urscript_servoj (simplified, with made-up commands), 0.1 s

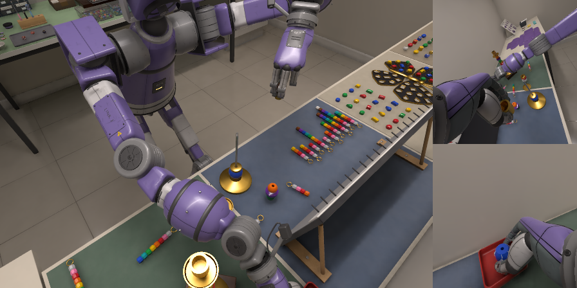R joints 99 11 -62 35 25 -31 94, 830 -114 27, 49 49 -72, 76 -64 8, 26, tips 15 17 125, 15 73 126, 7 44 63, -10 43 56. L joints 141 56 -79 110 110 -74 -2, 471 129 286, 0 0 -100, -51 86 0, 22, tips 15 -28 124, 24 -64 125, 6 -64 125, -11 -43 56. Torso joints 342. Base. Camera 797 -315 666, -54 40 -74, 62 78 -3
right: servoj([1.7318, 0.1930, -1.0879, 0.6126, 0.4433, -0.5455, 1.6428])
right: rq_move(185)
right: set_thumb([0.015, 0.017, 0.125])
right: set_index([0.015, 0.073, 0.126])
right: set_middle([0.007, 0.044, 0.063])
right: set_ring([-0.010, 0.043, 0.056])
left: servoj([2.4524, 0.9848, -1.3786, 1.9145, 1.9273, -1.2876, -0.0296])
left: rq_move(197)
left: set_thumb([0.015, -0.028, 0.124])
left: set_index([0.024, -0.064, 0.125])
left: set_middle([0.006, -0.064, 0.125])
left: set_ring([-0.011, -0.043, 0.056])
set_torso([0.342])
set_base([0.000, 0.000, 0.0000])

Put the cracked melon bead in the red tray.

right: servoj([1.7443, 0.2209, -1.0773, 0.6777, 0.4592, -0.5961, 1.6284])
right: rq_move(164)
right: set_thumb([0.015, 0.012, 0.125])
right: set_index([0.015, 0.081, 0.126])
right: set_middle([0.007, 0.044, 0.067])
right: set_ring([-0.010, 0.042, 0.059])
left: servoj([2.4530, 0.9845, -1.3783, 1.9149, 1.9274, -1.2878, -0.0287])
left: rq_move(237)
left: set_thumb([0.016, -0.037, 0.122])
left: set_index([0.023, -0.059, 0.124])
left: set_middle([0.007, -0.060, 0.123])
